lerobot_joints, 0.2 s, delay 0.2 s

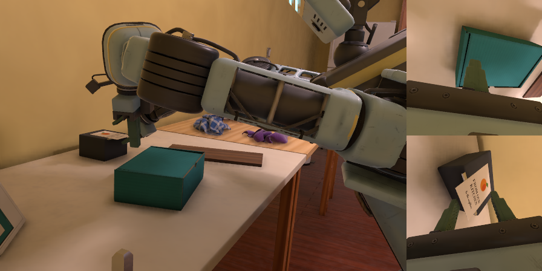R joints 135 20 -120 69 48 -53 -4, 802 -217 874, 80 -23 -55, 55 -7 83, 59. L joints 138 25 -95 80 -72 82 -119, 593 88 930, 2 -22 -98, 11 -97 22, 0. Torso joints 302. Base. Camera 197 850 1135, 28 -94 -21, -95 -30 6
{"right_j1.pos": 134.9, "right_j2.pos": 20.4, "right_j3.pos": -120.2, "right_j4.pos": 68.8, "right_j5.pos": 47.6, "right_j6.pos": -52.9, "right_j7.pos": -3.8, "right_grip.pos": 54, "left_j1.pos": 137.6, "left_j2.pos": 25.0, "left_j3.pos": -94.7, "left_j4.pos": 79.7, "left_j5.pos": -71.7, "left_j6.pos": 82.5, "left_j7.pos": -119.3, "left_grip.pos": 0, "t1.pos": 302.2, "forward.pos": 0.0, "left.pos": 0.0, "turn_left.pos": 0.0}

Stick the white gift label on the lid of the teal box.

{"right_j1.pos": 134.9, "right_j2.pos": 20.5, "right_j3.pos": -120.2, "right_j4.pos": 69.0, "right_j5.pos": 47.5, "right_j6.pos": -53.0, "right_j7.pos": -3.8, "right_grip.pos": 2, "left_j1.pos": 137.5, "left_j2.pos": 25.0, "left_j3.pos": -94.7, "left_j4.pos": 79.7, "left_j5.pos": -71.7, "left_j6.pos": 82.5, "left_j7.pos": -119.3, "left_grip.pos": 0, "t1.pos": 302.2, "forward.pos": 0.0, "left.pos": -0.1, "turn_left.pos": 0.0}
